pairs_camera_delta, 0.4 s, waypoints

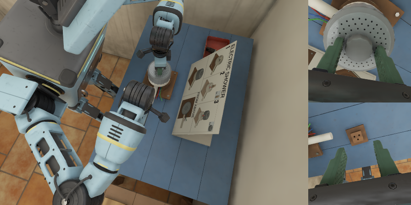R -38 53 708, 1 35 94, -31 89 -33, 44. L 26 -166 872, 1 35 94, -1 -94 35, 51. Base. Camera 920, -1 -34 -94

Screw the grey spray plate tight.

R: position x=+0 y=+0 z=+0 | L: position x=+0 y=+0 z=+0 grip=-43 | base forward=+0 left=+0 turn_left=+0.0
